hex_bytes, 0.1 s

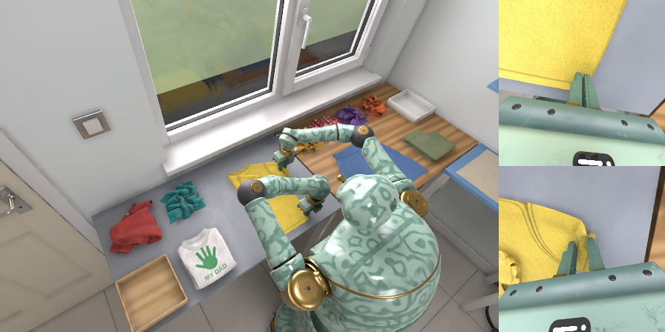R 212 1034 799, 0 100 0, 83 0 56, 18. L 300 1034 553, 0 100 0, 83 0 56, 2. Base. Camera 1049, 4 79 61, 100 -5 0

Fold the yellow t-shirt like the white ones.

8037FB8007E97EA7FFDE5800800800800800800FD8800800800
